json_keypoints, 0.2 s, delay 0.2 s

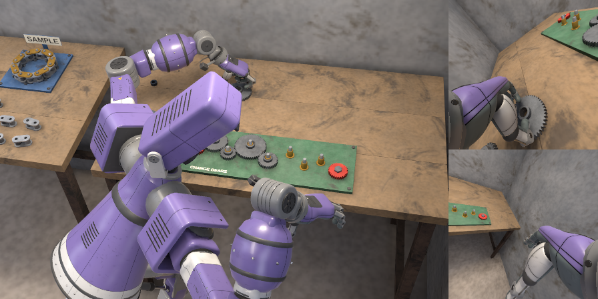R 320 -364 307, 0 0 -100, 100 0 0, 96, tips 15 -12 123, 21 106 124, 4 106 125, -13 107 122. L 545 408 20, 1 0 -100, -85 53 0, 24, tips 16 -20 107, 16 -75 107, 6 -43 74, -10 -41 66. Base. Camera -134 -956 1390, 27 61 -74, 88 -47 -6
{"right": {"points": [320.0, -364.3, 426.6, 262.0, -364.4, 306.6, 378.0, -364.3, 306.6], "thumb": [14.9, -12.0, 123.1], "index": [21.1, 105.6, 124.2], "middle": [3.9, 106.3, 125.3], "ring": [-12.5, 106.7, 121.6]}, "left": {"points": [544.5, 408.2, 139.9, 526.2, 419.9, 19.8, 564.0, 396.5, 20.0], "thumb": [16.3, -19.7, 106.6], "index": [16.4, -74.8, 107.1], "middle": [6.2, -43.5, 74.1], "ring": [-10.0, -40.5, 66.1]}, "base": [0.0, 0.0, 0.000]}

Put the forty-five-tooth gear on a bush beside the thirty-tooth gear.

{"right": {"points": [320.1, -364.3, 426.6, 262.1, -364.3, 306.6, 378.1, -364.2, 306.6]}, "left": {"points": [544.8, 408.3, 128.7, 530.9, 417.6, 8.7, 560.0, 398.9, 8.8], "thumb": [16.2, -20.8, 105.7], "index": [16.7, -71.5, 106.9], "middle": [6.2, -43.9, 74.8], "ring": [-9.9, -41.0, 65.9]}}
